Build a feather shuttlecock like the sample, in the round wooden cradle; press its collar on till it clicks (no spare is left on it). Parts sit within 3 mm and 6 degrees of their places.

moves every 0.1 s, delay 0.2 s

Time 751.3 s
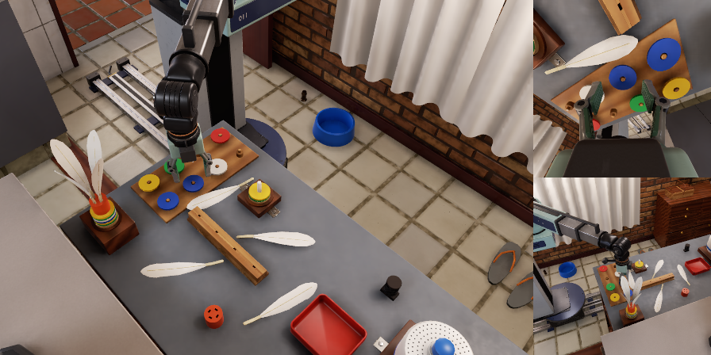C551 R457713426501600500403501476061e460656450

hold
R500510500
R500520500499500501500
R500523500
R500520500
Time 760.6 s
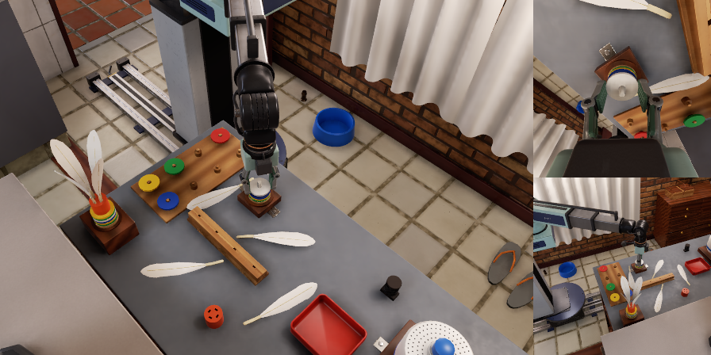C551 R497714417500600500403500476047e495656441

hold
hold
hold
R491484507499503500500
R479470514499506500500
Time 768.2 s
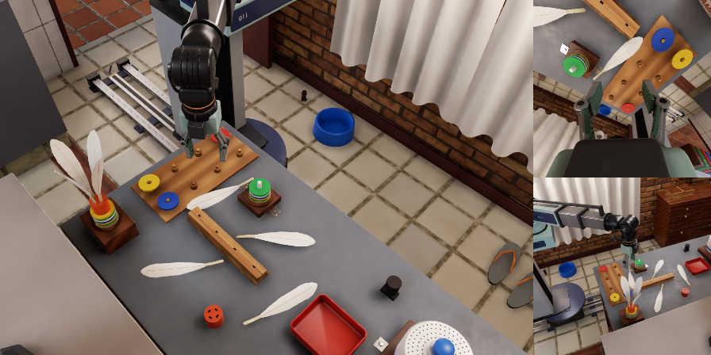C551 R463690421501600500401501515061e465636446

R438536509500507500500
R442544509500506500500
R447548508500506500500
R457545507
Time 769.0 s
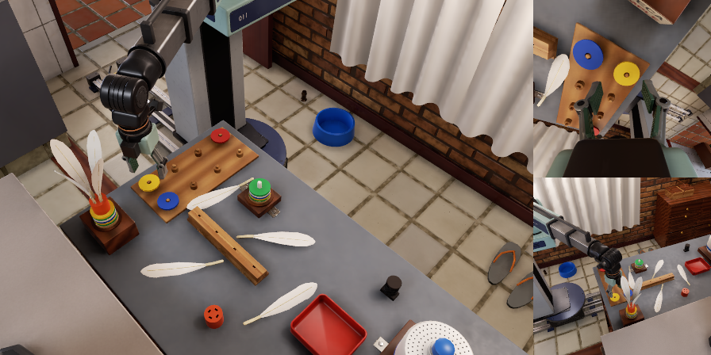C551 R431713426500600500404500528061e438655450

hold
hold
R500511500
R500520501
R500523501
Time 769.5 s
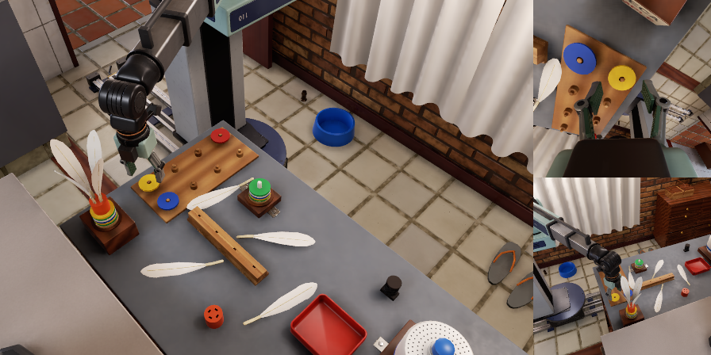C551 R431714426500600500404500528061e438657450

R500520500
R500512500
hold
hold
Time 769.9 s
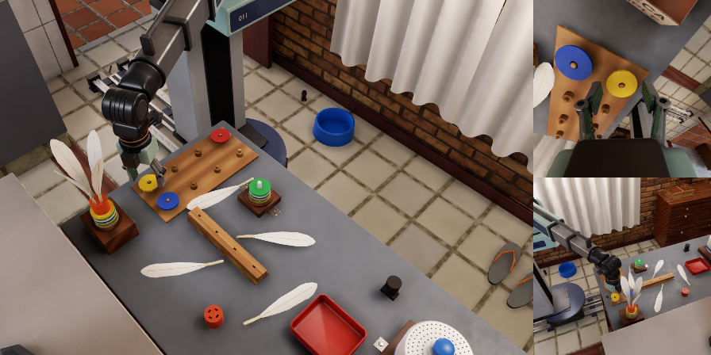C551 R431720426500600500404500528061e438662450

R500501500500499500483
hold
hold
hold
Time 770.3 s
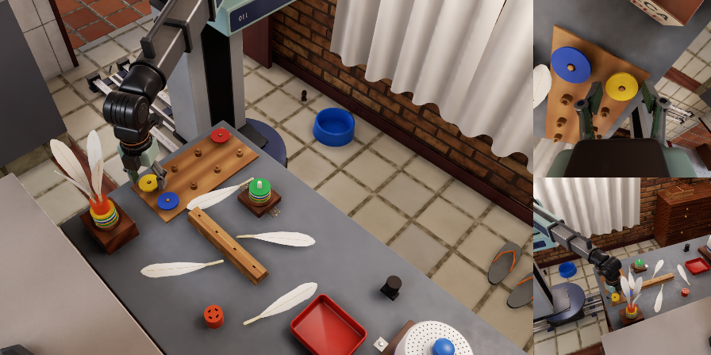C551 R431721426500600500404500527057e438663450

R501498500
R505488499
R513478498
R532476496
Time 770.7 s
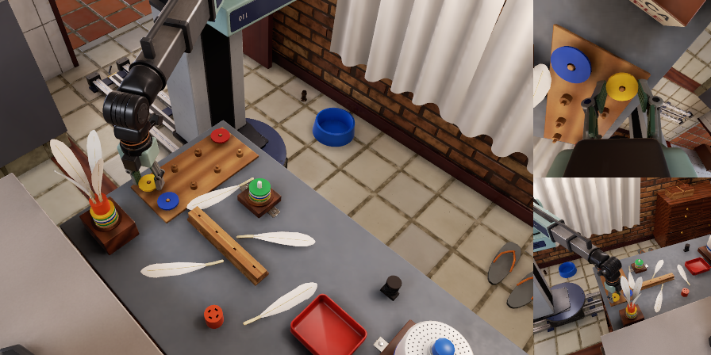C551 R431720426500600500404500527047e438662450

R551479493
R566485491
R572487489
R574488489
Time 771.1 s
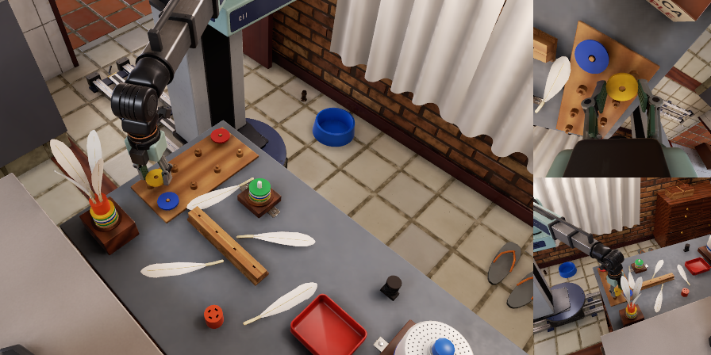C551 R441714425500600500404500527047e449656449

R575488489
R575488490
R575488489
R575488489
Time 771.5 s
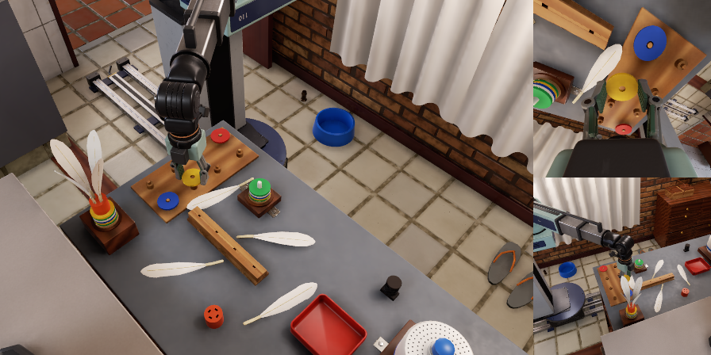C551 R464710421499600500404499527047e469653446

R573489490
R561494492
R546500494
R528503496
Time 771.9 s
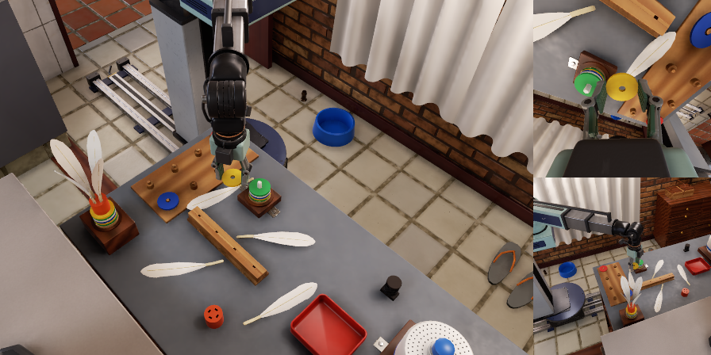C551 R488706418499600500404499527047e489650443

hold
hold
hold
hold
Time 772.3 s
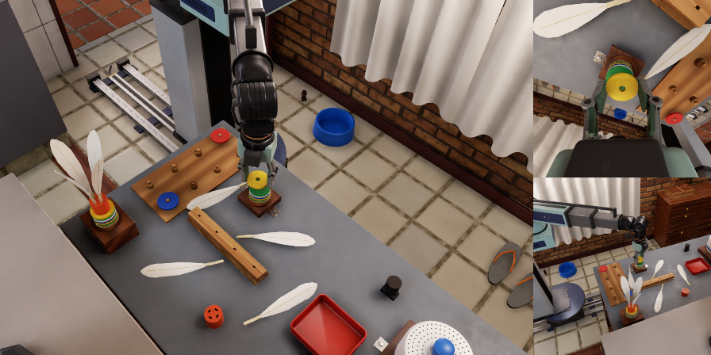C551 R497707417500600500404500527047e495651442

R501501500
R501503499
R501506499
R501509499
R500511500
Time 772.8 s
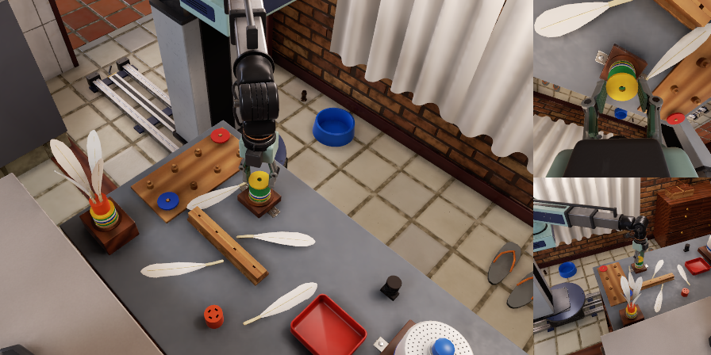C551 R497707417500600500404500527047e495651442

R500511500
R500510500
R500508500500500500514
hold
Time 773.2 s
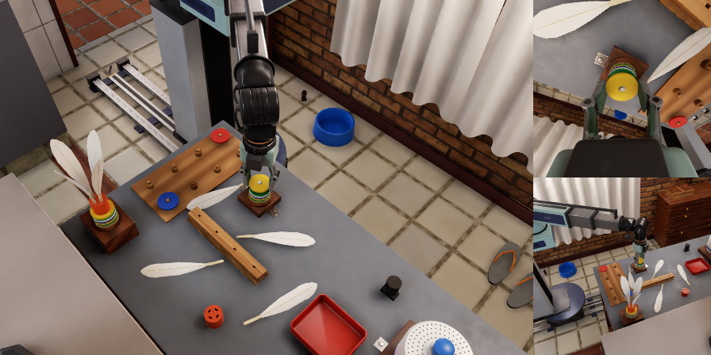C551 R497711417500600500404500527047e495654442

hold
hold
hold
hold
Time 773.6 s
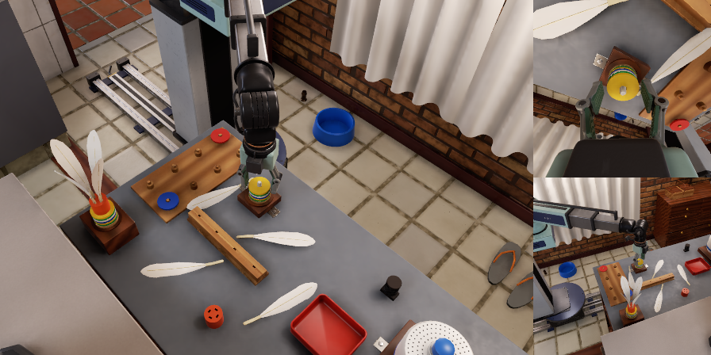C551 R497712417500600500404500527061e495655442

R494497481
R488494461500500500497
R481494441
R478496431500501500496
R477498427
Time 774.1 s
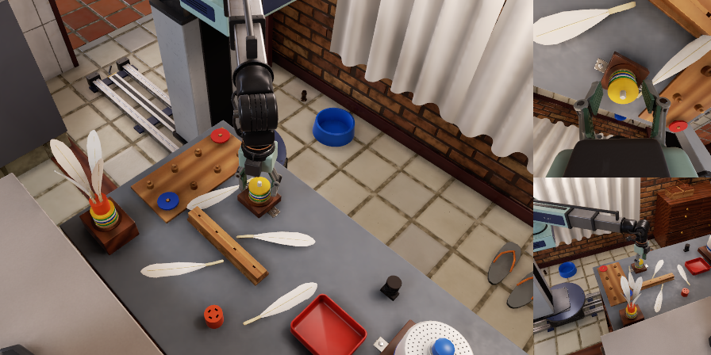C551 R495711410500600500404500527061e493654433

R477499426
R477500426
R476500426499500500497
R476500426
